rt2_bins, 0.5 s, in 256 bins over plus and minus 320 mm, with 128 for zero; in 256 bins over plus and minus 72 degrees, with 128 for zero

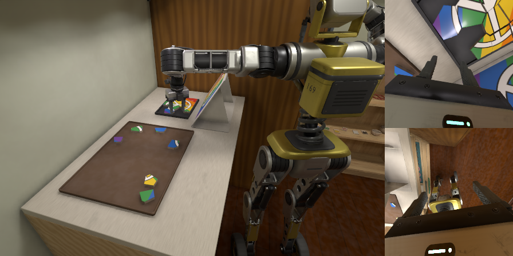R 320 -117 1258, 0 0 -100, 0 -100 0, 110. L 322 522 916, 6 3 -100, 39 -92 0, 55. Base. Camera -667 501 1441, 84 -5 -54, -6 -100 0

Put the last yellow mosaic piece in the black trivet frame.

0 128 128 128 128 128 128 0 73 140 128 132 120 212 126 128 128 128
